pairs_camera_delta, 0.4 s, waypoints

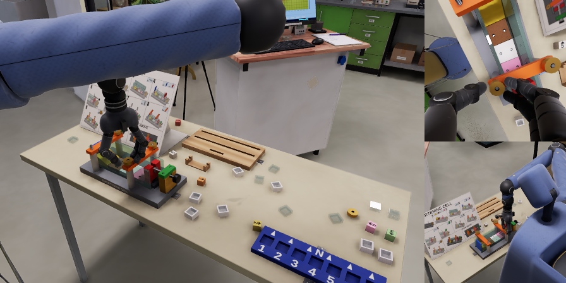R -271 52 1016, 1 84 54, 85 -30 45, 33, tips 0 -28 176, 15 27 178, -15 27 178. Base. Camera 727, 2 -85 -53

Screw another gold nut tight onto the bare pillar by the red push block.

position x=+1 y=+1 z=+0 rotation rx=+0.4 ry=-15.0 rz=-9.4 grip=-1 thumb thumb_x=+0 thumb_y=+1 thumb_z=+0 index index_x=+0 index_y=+0 index_z=+0 middle middle_x=+0 middle_y=+0 middle_z=+0 | base forward=+0 left=+0 turn_left=+0.0
